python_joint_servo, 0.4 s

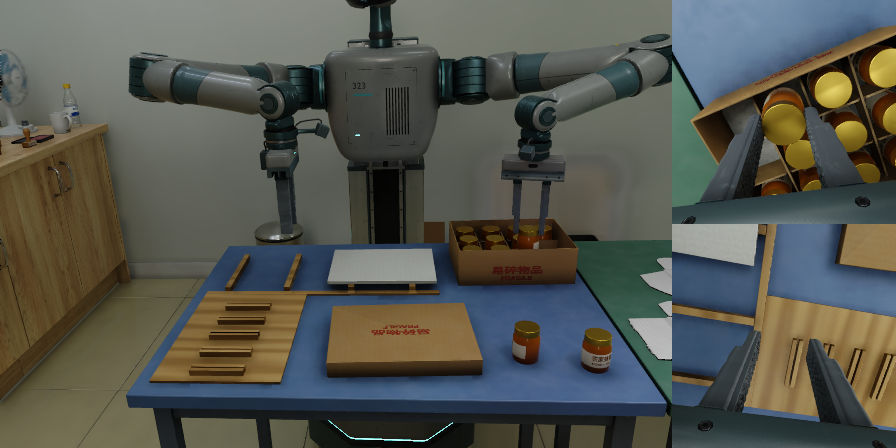R joints 104 41 -103 115 -82 82 -20, 545 -187 186, 0 0 -100, 100 4 0, 47. L joints 111 67 -121 135 -93 76 54, 418 337 120, -1 0 -100, -22 -98 0, 42. Torso joints 682. Base. Camera 1677 62 603, -93 -12 -35, -11 99 -5
right.servo_j([1.820, 0.711, -1.805, 2.002, -1.433, 1.428, -0.352])
right.gripper.move(0.047)
left.servo_j([1.929, 1.171, -2.109, 2.364, -1.618, 1.331, 0.939])
left.gripper.move(0.042)
torso.move(0.682)
base.move(0.000, 0.000, 0.000)

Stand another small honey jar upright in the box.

right.servo_j([1.821, 0.712, -1.804, 2.003, -1.432, 1.429, -0.351])
left.servo_j([1.844, 1.154, -2.168, 2.347, -1.737, 1.248, 0.965])
left.gripper.move(0.030)
